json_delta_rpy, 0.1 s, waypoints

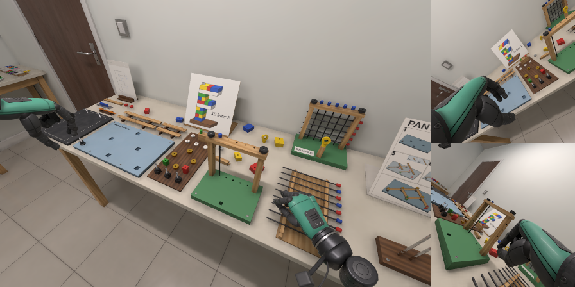R 425 -185 875, 70 28 -66, 61 25 75, 0, tips 14 38 123, 18 49 125, 6 44 68, -10 41 60, -21 40 55. L 501 400 1064, 14 -6 -99, -89 43 -15, 36, tips 19 -16 126, 21 -67 126, 4 -67 125, -9 -33 68, -20 -33 62. Base. Head 0 35. Camera 121 -1 1355, 77 0 -64, 0 -100 0

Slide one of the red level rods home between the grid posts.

{"right": {"position": {"x": 0.8, "y": 1.2, "z": -1.0}, "rotation": {"roll": -0.1, "pitch": 0.1, "yaw": 0.0}, "thumb": {"thumb_x": 1.4, "thumb_y": 2.8, "thumb_z": -0.3}, "index": {"index_x": 0.0, "index_y": 2.8, "index_z": -0.1}, "middle": {"middle_x": 0.0, "middle_y": 0.0, "middle_z": 1.6}, "ring": {"ring_x": -0.1, "ring_y": 0.2, "ring_z": -0.2}, "little": {"little_x": 0.3, "little_y": -0.8, "little_z": 0.6}}, "left": {"position": {"x": 0.5, "y": 1.2, "z": -1.2}, "rotation": {"roll": 0.0, "pitch": 0.1, "yaw": 0.0}, "thumb": {"thumb_x": 0.1, "thumb_y": 0.1, "thumb_z": 0.0}, "index": {"index_x": 0.0, "index_y": 0.2, "index_z": 0.0}, "middle": {"middle_x": 0.0, "middle_y": 0.1, "middle_z": 0.0}, "ring": {"ring_x": -0.4, "ring_y": 0.4, "ring_z": -0.8}, "little": {"little_x": 1.0, "little_y": -0.3, "little_z": 0.2}}, "base": {"forward": 28.5, "left": 32.0, "turn_left": -7.7}, "head": {"pan": 0.8, "tilt": 0.3}}
